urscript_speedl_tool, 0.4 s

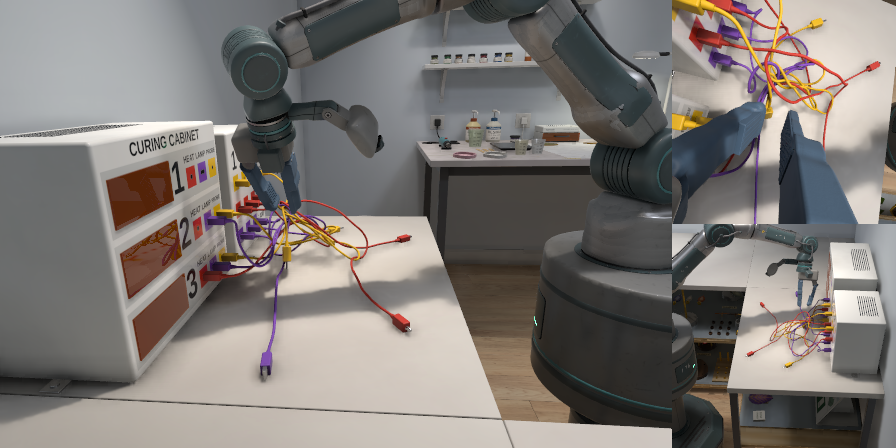R -82 178 704, 10 88 46, 99 -3 -14, 21. Base. Camera 314, -1 30 96, 100 3 0

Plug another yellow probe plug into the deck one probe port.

speedl(in_tool([-0.066, 0.025, 0.057, 0.56, 0.52, -0.66]), a=5)
rq_move(186)
set_base([0.000, 0.000, 0.000])
